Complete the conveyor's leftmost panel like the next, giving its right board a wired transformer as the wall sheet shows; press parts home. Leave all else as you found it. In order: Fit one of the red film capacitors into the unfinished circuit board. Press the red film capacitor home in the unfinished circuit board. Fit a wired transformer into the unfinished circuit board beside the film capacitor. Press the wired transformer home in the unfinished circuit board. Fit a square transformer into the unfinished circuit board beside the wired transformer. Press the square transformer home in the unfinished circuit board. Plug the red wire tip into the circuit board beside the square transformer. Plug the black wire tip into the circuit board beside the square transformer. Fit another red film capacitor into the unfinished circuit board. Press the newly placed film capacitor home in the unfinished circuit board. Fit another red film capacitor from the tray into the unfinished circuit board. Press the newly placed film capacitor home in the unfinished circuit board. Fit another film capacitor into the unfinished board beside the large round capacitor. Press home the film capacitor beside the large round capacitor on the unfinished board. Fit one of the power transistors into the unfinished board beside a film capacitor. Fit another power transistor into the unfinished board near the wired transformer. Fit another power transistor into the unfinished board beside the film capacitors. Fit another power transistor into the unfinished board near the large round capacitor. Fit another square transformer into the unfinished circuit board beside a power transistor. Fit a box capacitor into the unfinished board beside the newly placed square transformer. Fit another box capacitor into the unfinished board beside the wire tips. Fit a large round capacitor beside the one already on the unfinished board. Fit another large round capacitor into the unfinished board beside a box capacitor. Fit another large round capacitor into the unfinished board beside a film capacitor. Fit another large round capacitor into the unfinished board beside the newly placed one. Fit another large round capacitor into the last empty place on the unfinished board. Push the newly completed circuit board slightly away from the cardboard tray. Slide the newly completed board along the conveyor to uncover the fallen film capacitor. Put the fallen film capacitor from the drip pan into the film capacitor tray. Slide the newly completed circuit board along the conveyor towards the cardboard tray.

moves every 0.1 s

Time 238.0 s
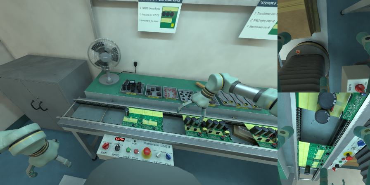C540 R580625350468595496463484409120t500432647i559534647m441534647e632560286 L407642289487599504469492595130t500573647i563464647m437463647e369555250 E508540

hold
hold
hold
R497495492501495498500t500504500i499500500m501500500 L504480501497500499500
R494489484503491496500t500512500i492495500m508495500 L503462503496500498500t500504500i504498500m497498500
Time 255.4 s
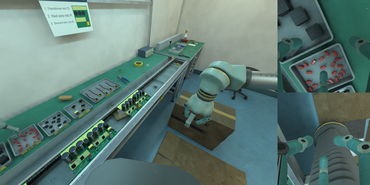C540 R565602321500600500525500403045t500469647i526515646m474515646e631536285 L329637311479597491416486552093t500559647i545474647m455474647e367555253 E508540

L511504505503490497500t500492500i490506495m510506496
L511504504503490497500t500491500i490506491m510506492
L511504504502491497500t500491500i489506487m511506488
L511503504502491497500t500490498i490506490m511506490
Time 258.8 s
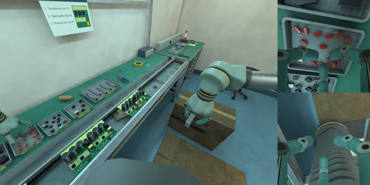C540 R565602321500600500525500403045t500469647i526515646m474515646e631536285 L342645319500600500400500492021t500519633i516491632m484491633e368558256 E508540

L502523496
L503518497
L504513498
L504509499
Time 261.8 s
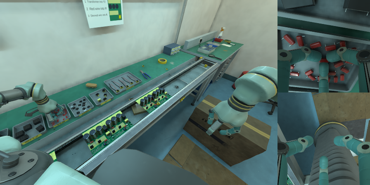C542 R585601304500600500502500400045t500469647i526515646m474515646e641535254 L367652352500600500401500516011t500514632i512493632m489494632e379560289 E521542

hold
hold
hold
hold
R500498504501492502500 L504497499
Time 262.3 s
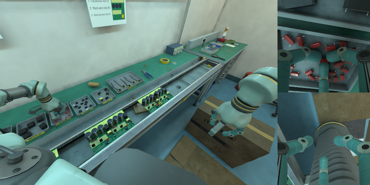C542 R585601303500600500501500400045t500469647i526515646m474515646e641535252 L369652354500600500401500517011t500514632i512493632m489494632e380559290 E522542

R498496505502484504500 L504493499
R497493506503479505500 L504485499
R497493506503478505500 L504480498
R496493506503478505500 L505476498m502502499
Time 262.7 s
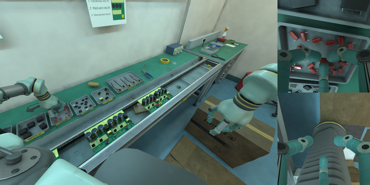C542 R583598305494600503527504404045t500469647i526515646m474515646e642535251 L369647354500600500401500517011t500514632i512494632m489494632e379558288 E522542

R496494506503478505500 L508475498
R496494506504479505500 L520473497
R497493506504479504500 L534471495
R497493506505479504500 L546471493
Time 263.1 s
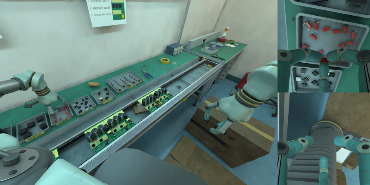C542 R581595307487599505551511415045t500469647i526515646m474515646e643535250 L376636353500600500401500517011t500514632i512493632m488494632e377554285 E522542

R497493506505478504500 L553473492
R496494507506478505500 L556476492499505498500
R496494507506479504500 L558480492498509495500
R496494506506479504500 L559482492497513493500
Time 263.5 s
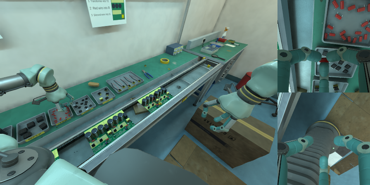C542 R578592309480598508572520433045t500469647i526515646m474515646e643535249 L395627350503600500403503523011t500514632i512493632m488494632e377552284 E522542

R496493506506479504500 L560483492497513492500
R496493506507479504500 L559483492497514492500
R496493506507479503500 L559483491497513492500
R497493506508479503500 L560483491498514492500
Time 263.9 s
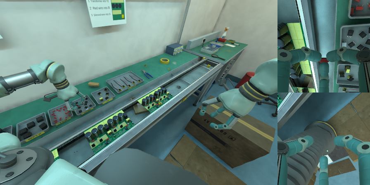C542 R576589311474596511586528457045t500469647i526515646m474515646e643536249 L417620346512599496409513539011t500514632i512493632m488494632e379554288 E522542

R496493507508479503500 L559483491498513492500
R496494506508480503500 L559483492499513491500
R496494506509480503500 L559483492499513491500
R496494506509480503500 L559483492499513491500
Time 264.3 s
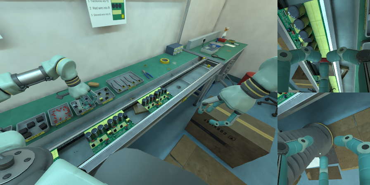C542 R573586312467593513592535485045t500469647i526515646m474515646e644537248 L438613343522597492419523554011t500514632i512493632m488494632e382558295 E522542

R497494506509480503500 L559483492499513492500
R497493506510480502500 L560483492500513492500e509503515
R497493506510480502500 L560483492500513491500
R496493506511480502500 L559483491501513491500t500497498i497503498m503501498
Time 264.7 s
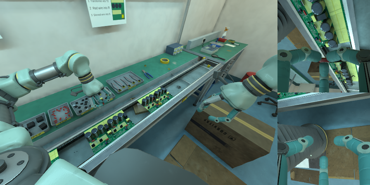C542 R571582314461591516592537513045t500469647i526515646m474515646e644538248 L459606340531594489432530567011t500514632i512493632m488494632e390562306 E522542

R496493506511480502500 L558484491500513491500
R496494506511481502500 L558484492501512491500
R497494506511481502500 L559484492501512491500
R496494506511481502500 L559484492502512491500
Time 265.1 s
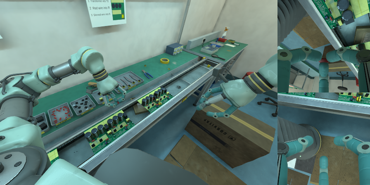C542 R568579316455587518584535541045t500469647i526515646m474515646e644540248 L480599336539591485447536577011t500514632i512494632m489494632e401565317 E522542

R496494507512481502500 L559483492502512490500
R496493507512481501500 L558484492502512490500
R496494506513482501500e487491522 L558484492503511490500
R496493506513482501500e488489520 L558484492503511490500
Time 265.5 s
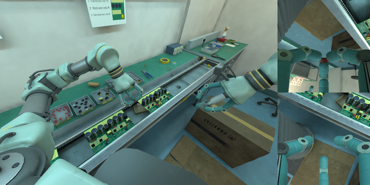C542 R566576318449583521571528565045t500469647i526515646m474515646e644541248 L501592333547586482464538585011t500514632i512494632m489494632e415568328 E522542

R497494506513482501500e488492521 L558484492503511490500
R497493506513482501500 L558484491503511490500
R496494506514482501500 L558484492504511490500
R496494506515483501500 L558484492505511490500i496501498m502502499
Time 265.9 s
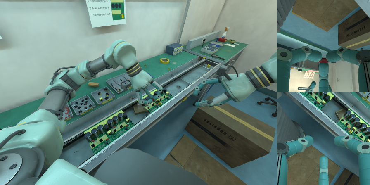C542 R563574319444580522556517581045t500469647i526515646m474515646e644542248 L520586330554581479479538590011t500514632i512494632m489494632e432569336 E522542

R496495506514484501500 L558485492505510490500
R493500507513486500500 L557492491504509491500
R489506508510488500500 L554501491503507492500
R488513508506492500500 L542512491
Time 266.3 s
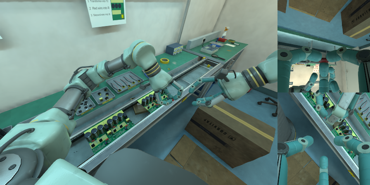C542 R559573322439575524538501592045t500469647i526515646m474515646e643545250 L542583326561576476496533594011t500514632i512494632m488494632e449570340 E522542

R489514507 L529518493501502498500
R494511505 L515515496
hold
hold
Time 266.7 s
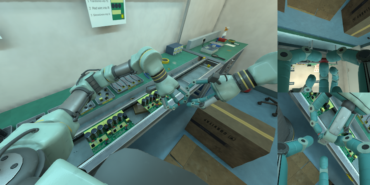C542 R556576323439575524537500593045t500469647i526515646m474515646e642547253 L547587324561575476497533594011t500514632i512494632m488494632e455573339 E522542

hold
L502502501
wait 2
R503502502 L503502501
R503502503 L503503502
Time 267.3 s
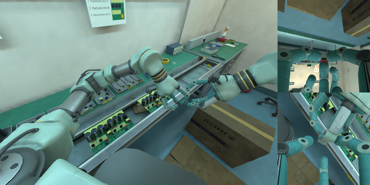C542 R556576323439575524537500593045t500469647i526515646m474515646e642547253 L547587324561575476497533594011t500514632i512494632m488494632e455573339 E522542

hold
hold
R503502502
Li496500497m502502499
hold
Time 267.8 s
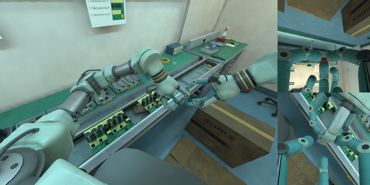C542 R556576324439575524537500593045t500469647i526515646m474515646e642547253 L547587325561575476497533594011t500514632i512494632m488494632e455573339 E522542

B499500502
B494498512
B486495526
L501501499 B477491542
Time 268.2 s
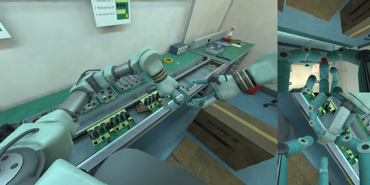C542 R556577323438575524537501593045t500469647i526515646m474515646e641547252 L547588324561575476497533594011t500514632i512494632m488494632e455574340 E522542

B469488556
B461483571
B457480577
B459482577
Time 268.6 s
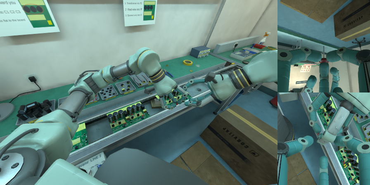C542 R554576326439575524537500593045t500469647i526515646m474515646e640547258 L545587327561575476497532595011t500514632i512494632m488494632e455575347 E522542

B463486573
B468489567
B473491557
B479493545
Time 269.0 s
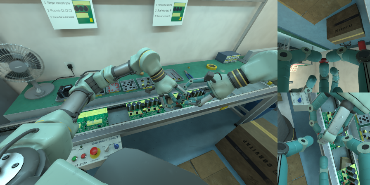C542 R555577328439575524537500593045t500469647i526515646m474515646e639548261 L546588329561575476497533594011t500514632i512494632m488494632e453575344 E522542

B485495531
B493497516
B498501509
B500506514
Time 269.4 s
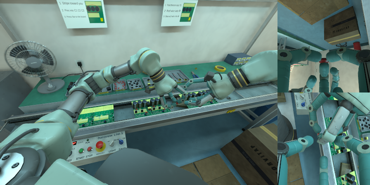C542 R555577328438575524537500593045t500469647i526515646m474515646e639548260 L546588329561575476497532595011t500514632i512494632m488494632e452575344 E522542

B500511527
R498501502500500500500 B499515541
R496500500 B498519554
B497523563
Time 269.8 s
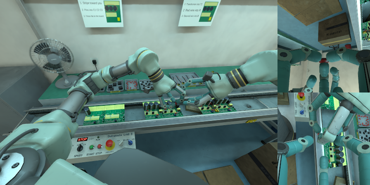C542 R553577327438575524537500593045t500469647i526515646m474515646e638547256 L544588328561575476497533594011t500514632i512494632m488494632e452575343 E522542

B496525570
B496527574
B497528578
B497527577
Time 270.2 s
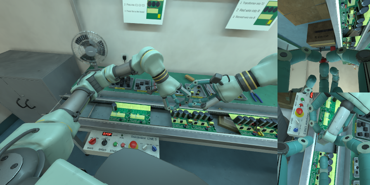C543 R558576320439575524537501593045t500469647i526515646m474515646e647546242 L549587321562575475497533594011t500514632i512494632m488494632e463572335 E522542

R509497487 B496525574
B496524569
B497522561
B498519550
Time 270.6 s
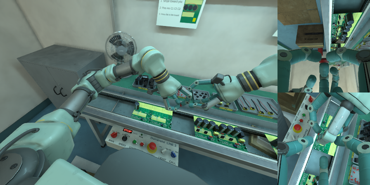C543 R558576321439575524537500593045t500469647i526515646m474515646e647546245 L549587322562575476497533594011t500514632i512494632m488494632e462572337 E522542

B499515538
B499509525
B500504511
hold
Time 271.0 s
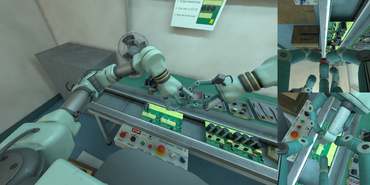C543 R559576320439575524537500593045t500469647i526515646m474515646e646547247 L550587321562575476497533594011t500514632i512494632m488494632e460572336 E522542

hold
hold
hold
hold
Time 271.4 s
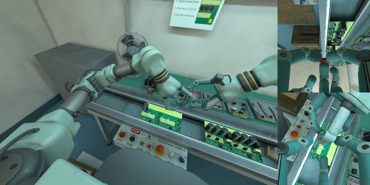C543 R558576321438575524537500593045t500469647i526515646m474515646e644546247 L549587322561575476497533594011t500514632i512494632m488494632e458572336 E522542

hold
hold
Lt500497498i497500499m503501499
hold
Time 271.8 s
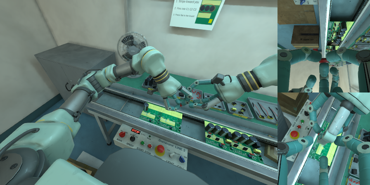C543 R558576321438575524537500593045t500469647i526515646m474515646e644546247 L549587322561575476497533594011t500513632i512494632m488494632e458572336 E522542

hold
hold
R503517507 L503517507
R505535518 L505535517
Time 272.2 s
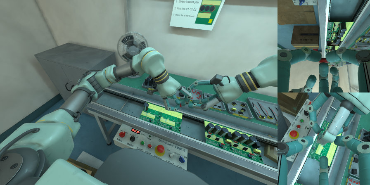C543 R558579322439575524537500593045t500469647i526515646m474515646e645547248 L549590324561575476497533594011t500513631i512493632m488493632e458573337 E522542

R507549526 L507549526500500500500
R508551529 L507550529
R508550528 L507550528
R507549527 L507549527
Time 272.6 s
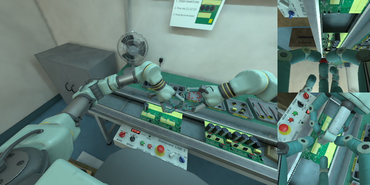C543 R560595331438575524537501593045t500469647i526515646m474515646e641557254 L551606333562575476497533594011t500513631i512493632m488493632e456582334 E522542

R507549527 L507550526
R508549527 L507550526
R508549527 L507550527
R507548527 L507548526
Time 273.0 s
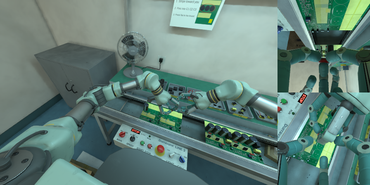C543 R562615343438575524537500593045t500469647i526515646m474515646e636567260 L554626345562575476497533594011t500513631i512493632m488493632e459590331 E522542

R506541522 L506540522
R505531516 L504531516
R503517508 L503517508
hold
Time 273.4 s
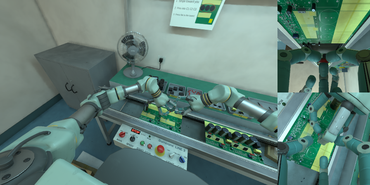C543 R563625349438575524537500593045t500469647i526515646m474515646e631574265 L554636350562575476497533594011t500513631i512493632m488493632e462594329 E522542

R502502500
R502501499
L501501498
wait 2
R501501498 L501501497
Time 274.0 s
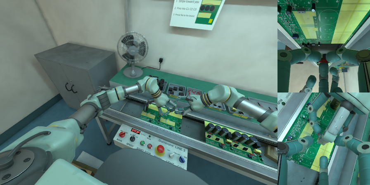C543 R564625349439575524537500593045t500469647i526515646m474515646e630574265 L555636350562575476497533595011t500513631i512493632m488493632e463594329 E522542

R500500497 L500500496
L500500496t500498499i496500498m503503498
L500500497
hold
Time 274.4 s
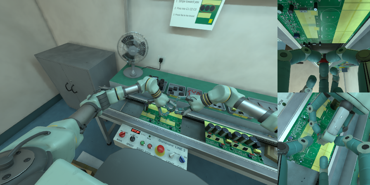C543 R563625349439575524537500593045t500469647i526515646m474515646e631574265 L554636350562575476497532595011t500513632i512493632m488493632e462594329 E522542

hold
R496512502503499507500
R491521505506498513500
R488524505505498512500
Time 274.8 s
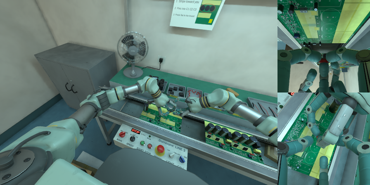C543 R562628350433570526536500593045t500469647i526515646m474515646e630579264 L554636350562575476497532595011t500513632i512493632m488494632e462594329 E522542

R489517505
R491511504
R493509502
hold
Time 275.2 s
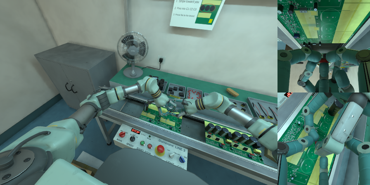C543 R557633351430566527535499594045t500469647i526515646m474515646e626584266 L554636350562575476497533595011t500513632i512493632m488494632e462594329 E522542

hold
hold
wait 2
Rt500505500i496498500m504498500
hold
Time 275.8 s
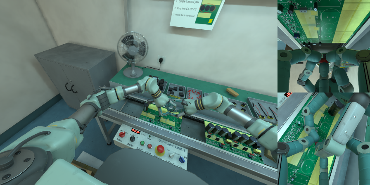C543 R557633351430566527535499594041t500472647i525514646m475514646e626585266 L554636350562575476497533595011t500513632i512493632m488494632e462594329 E522542

Rt500505500
Rt500505500i496498500m504498500
Rt500505500i496498500m504498500 Lt500498498i496501498m504501498
Rt500501499i496498500
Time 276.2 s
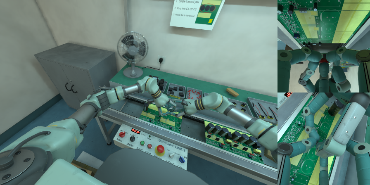C543 R557633351430566527535499594032t500476647i520512646m480512646e626585266 L554636350562575476497532595011t500514632i511493632m488494632e462594329 E522542

R501502500t500500499i496498500m504498500
Ri496498500m504498500
Ri496498500m504498500
Rt500501500i496497500m504497500
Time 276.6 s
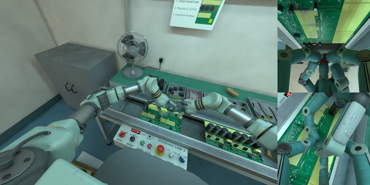C543 R557633351430566527535499594026t500474647i516510646m484510646e626585266 L554636350562575476497533595011t500514632i512494632m488493632e462594329 E522542

Rt500501500i496497500m504497500
Rt500501500i496497500m504497500
Rt500501500i496498500m504498500
Ri496498500m504498500
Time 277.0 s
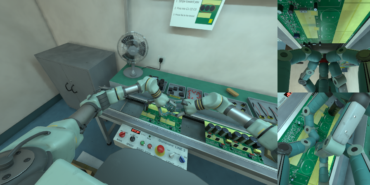C543 R557633351430566527535499594020t500474647i512507647m488507647e626585266 L554636350562575476497533595011t500514632i512494632m488493632e462594329 E522542

Ri496498500m504498500
Ri496497500m504498500
Ri495497500m504497500
Rt500501499i495497499m504497500
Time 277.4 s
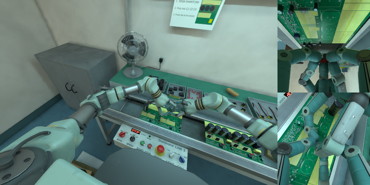C543 R557633352430566527535499594015t500474647i509505648m492505647e626585266 L554636350562575476497533594011t500514632i511494632m488493632e462594329 E522542

Ri494496499m504497500
Rt500504499i495497497m503499498
Rt500508498i492495495m506497496
Rt500509497i491495493m507496494
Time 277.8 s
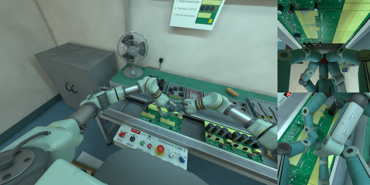C543 R557633352430566527535499594012t500475647i508504647m494504646e626585266 L554636350562575476497533594011t500514632i511494632m488493632e462594329 E522542

Ri491495494
Rt500508497m507495495 Lm503502499
Lt500498499i497500498m502502500
Rt500508497i491494495m507494496
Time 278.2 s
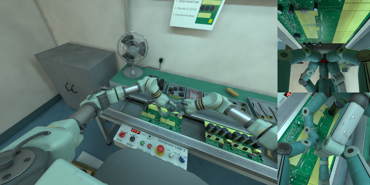C543 R557633352430566527535499594011t500475647i508505647m494504646e626585266 L554636350562575476497533594011t500514632i511494632m488494632e462594329 E522542

hold
Lm503501499
Rt500509497m508494495 Lt500498498
Rt500510496i489493493m509493493
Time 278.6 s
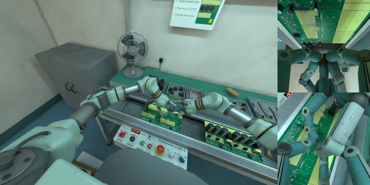C543 R557633352430566527535499594011t500475647i507504647m494504646e626585266 L554636350562575476497533594011t500514632i511494632m488494632e462594329 E522542

Rt500511496i488492493m510492493 Lt500499499i498500499m502501500
Lt500500501i500500499m500500501
Lt500502500i501499500m498499500
Ri489493493 Lt500503500i503498500m497499500
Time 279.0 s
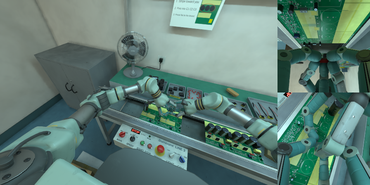C543 R557633352430566527535499594010t500475647i506504647m494504646e626585266 L554636350562575476497533594013t500515633i512494632m487493632e462594329 E522542

Rt500510496i491493494m508493494 Lt500504499i504497500m496498500
Rt500511496i490492493m509492494 Lt500506499i507496500m494497500
Rt500510497i492493495m507493495 Lt500506499i507496500m496497500
R501501499t500508497i494494496m505494496 Lt500506500i504497500
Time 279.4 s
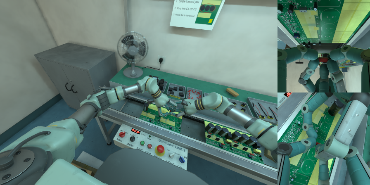C543 R557634351430566527535499594010t500475647i506504646m494503646e626585266 L554636350562575476497533595026t500521632i519490632m482490632e462594329 E522542

Lt500502500
Ri495494496
L500500499t500498500i499500500
L498498499
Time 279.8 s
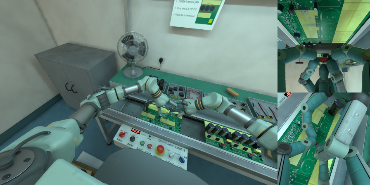C543 R557633351430566527535499594010t500475647i506504646m494503646e626585266 L554636350562575476497533595027t500522632i519489632m482490632e462594329 E522542

L495494501t500508500i507496500m492495500
L492491501t500511502i510495502m490494502
L490488502
L489487502i505497501m495497501
